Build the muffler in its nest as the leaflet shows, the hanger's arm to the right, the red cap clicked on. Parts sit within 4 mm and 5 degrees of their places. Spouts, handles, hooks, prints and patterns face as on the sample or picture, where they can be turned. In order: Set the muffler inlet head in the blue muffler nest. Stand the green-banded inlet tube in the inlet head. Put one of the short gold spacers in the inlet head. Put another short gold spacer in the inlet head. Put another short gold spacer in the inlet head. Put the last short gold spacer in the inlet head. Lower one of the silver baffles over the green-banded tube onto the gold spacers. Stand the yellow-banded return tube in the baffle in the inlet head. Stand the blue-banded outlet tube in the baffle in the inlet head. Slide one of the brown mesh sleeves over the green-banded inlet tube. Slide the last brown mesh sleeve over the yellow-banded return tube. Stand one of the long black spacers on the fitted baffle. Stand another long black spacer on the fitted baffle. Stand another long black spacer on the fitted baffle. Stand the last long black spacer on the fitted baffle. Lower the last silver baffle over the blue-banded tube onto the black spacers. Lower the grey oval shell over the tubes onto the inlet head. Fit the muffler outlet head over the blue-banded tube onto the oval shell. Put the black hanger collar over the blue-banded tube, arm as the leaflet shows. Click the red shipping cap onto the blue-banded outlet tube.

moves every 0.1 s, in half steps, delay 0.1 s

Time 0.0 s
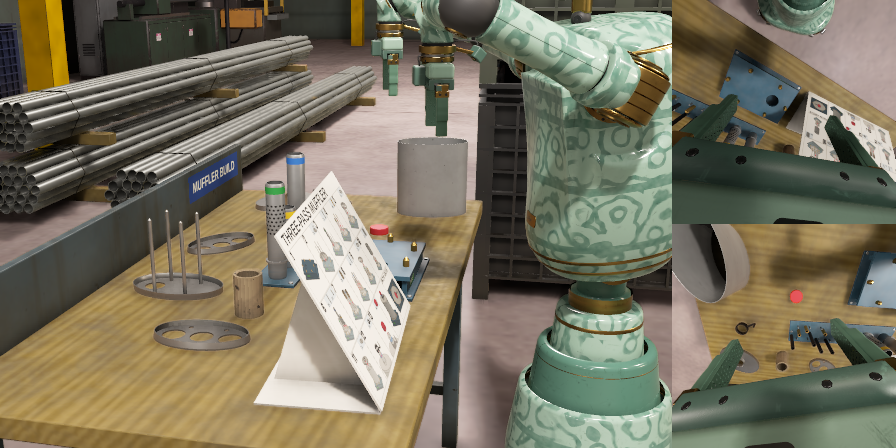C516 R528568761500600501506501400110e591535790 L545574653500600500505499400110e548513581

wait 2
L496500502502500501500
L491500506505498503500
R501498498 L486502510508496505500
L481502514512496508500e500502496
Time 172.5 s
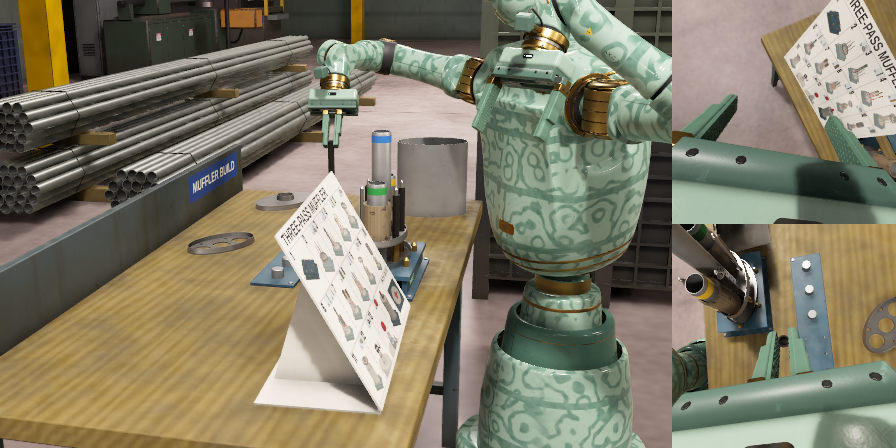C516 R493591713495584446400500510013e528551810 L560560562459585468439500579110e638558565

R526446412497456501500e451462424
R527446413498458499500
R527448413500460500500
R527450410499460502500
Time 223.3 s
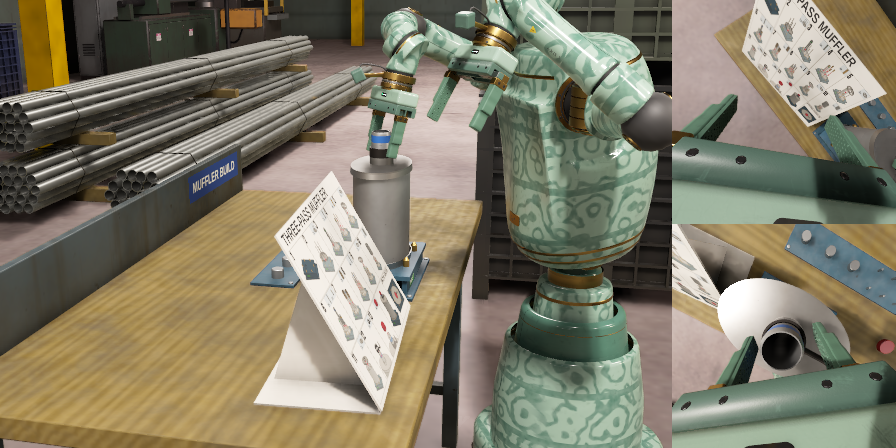C516 R518588668476597489454499589070e537530746 L543560588454585476455500589110e620558576

R502488501
R502470501
R503452502499498502500
R506444506499494502500
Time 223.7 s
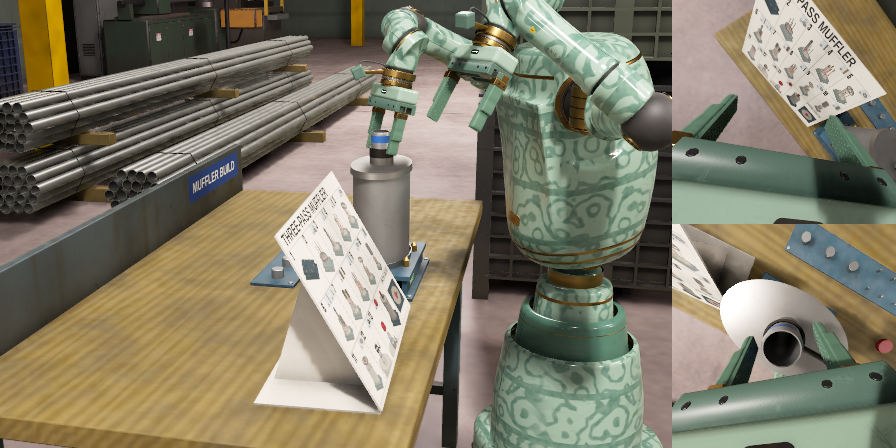C516 R518585668476597489454499589070e538529746 L543560588454585476455500589110e620558576

R512446515499486502500
R521454530499478502500
R524476551500478500500
R521498571500482500500
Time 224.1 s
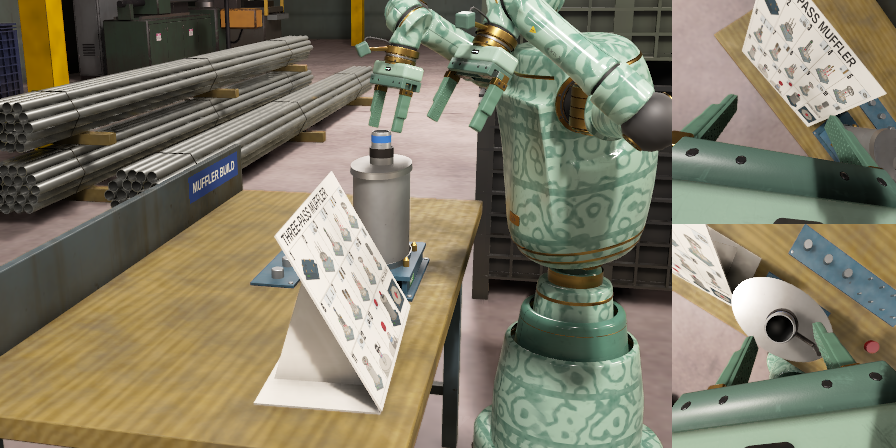C516 R521574671476596486445499584070e539523751 L543560588454585477455500589110e620558576

R515522583501486498500
R511540590502492497500
R507554593506494494500
R507564590507494493500
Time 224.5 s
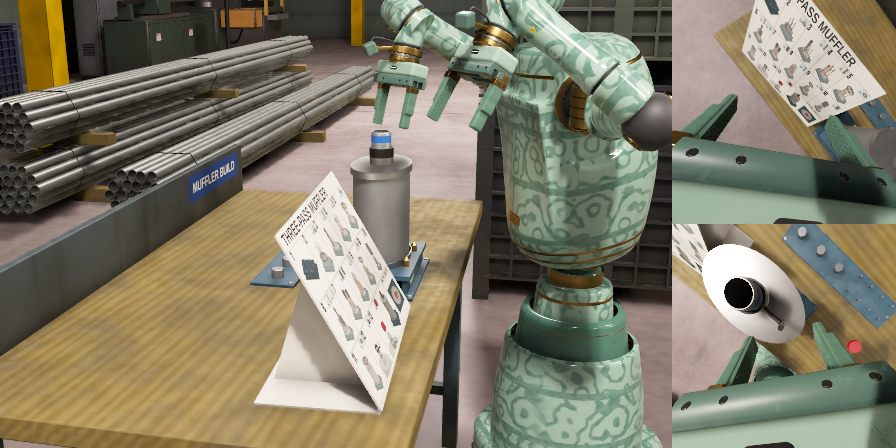C516 R524578687478596483437499577070e535523769 L543560588454585477455500589110e620558576

R504570583508490491500
R501572579508488491500
R501574577508486491500
R501576577509486489500
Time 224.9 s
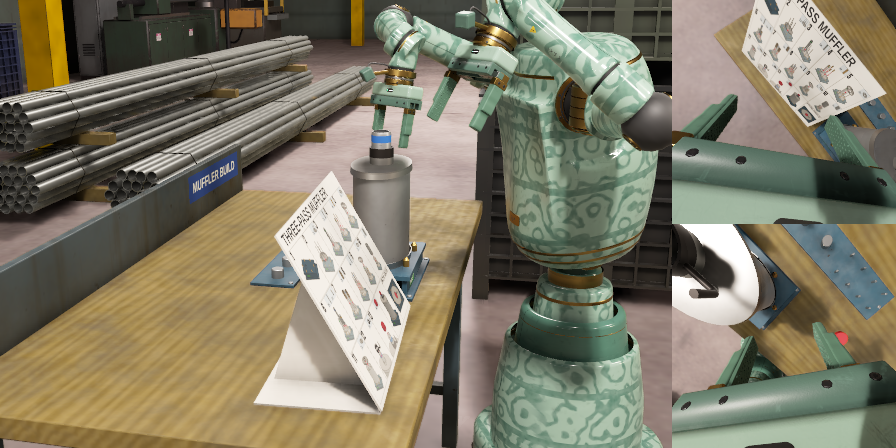C516 R524592705485598487431499573070e532531785 L543560588454585477455500589110e620558576

R498576577510486492500
R496576576509486494500
R496576573506484494500
R495576575506484494500
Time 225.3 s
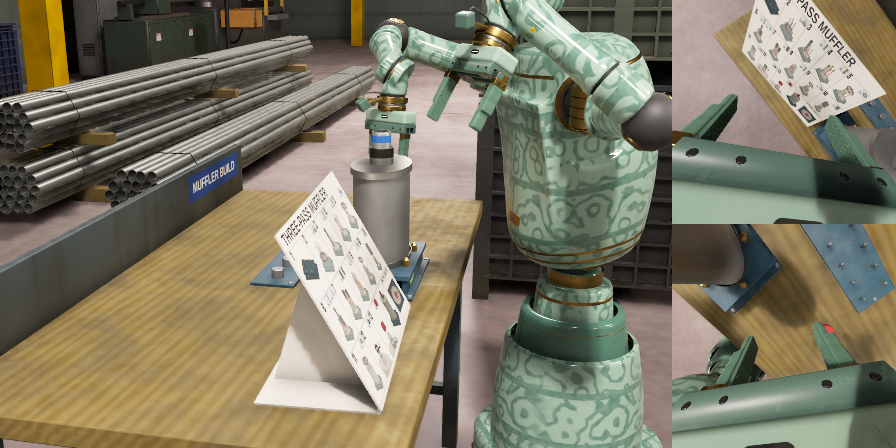C516 R524608721492599492424499565070e532539797 L543560588454585477455500589110e620558576

R495576575508484495500
R496576573508484495500
R494576572507486497500
R494574569505486496500
